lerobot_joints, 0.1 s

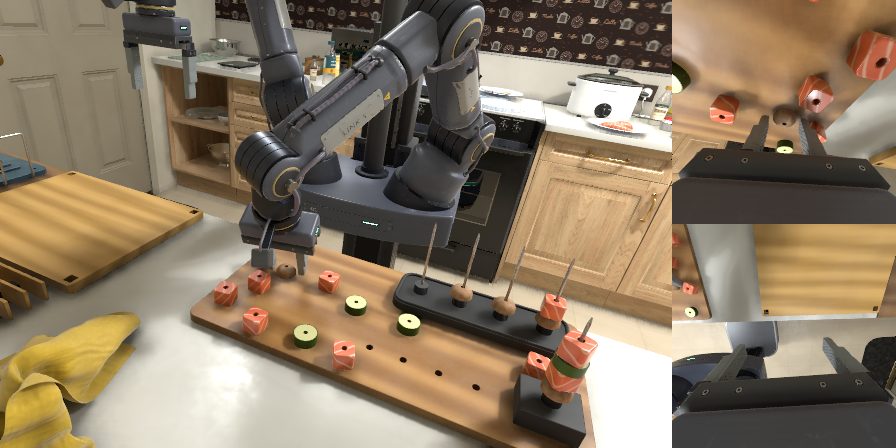R joints -18 -7 -23 103 -23 83 -2, 331 -340 261, 0 0 -100, 0 -100 0, 110. L joints -23 60 -1 74 -4 75 37, 450 -15 36, -40 -6 -91, 15 -99 0, 43. Torso joints 522. Base. Camera 976 228 421, -85 -26 -46, -34 94 9
{"right_j1.pos": -18.0, "right_j2.pos": -7.3, "right_j3.pos": -22.5, "right_j4.pos": 102.6, "right_j5.pos": -23.0, "right_j6.pos": 83.1, "right_j7.pos": -1.8, "right_grip.pos": 100, "left_j1.pos": -23.5, "left_j2.pos": 59.7, "left_j3.pos": -1.4, "left_j4.pos": 73.7, "left_j5.pos": -3.9, "left_j6.pos": 74.9, "left_j7.pos": 37.1, "left_grip.pos": 39, "t1.pos": 521.5, "forward.pos": 0.0, "left.pos": 0.0, "turn_left.pos": 0.0}

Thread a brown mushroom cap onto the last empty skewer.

{"right_j1.pos": -18.0, "right_j2.pos": -7.3, "right_j3.pos": -22.5, "right_j4.pos": 102.6, "right_j5.pos": -23.0, "right_j6.pos": 83.1, "right_j7.pos": -1.8, "right_grip.pos": 100, "left_j1.pos": -23.3, "left_j2.pos": 60.0, "left_j3.pos": -1.5, "left_j4.pos": 74.0, "left_j5.pos": -3.9, "left_j6.pos": 74.0, "left_j7.pos": 37.0, "left_grip.pos": 36, "t1.pos": 521.6, "forward.pos": 0.0, "left.pos": 0.0, "turn_left.pos": 0.0}
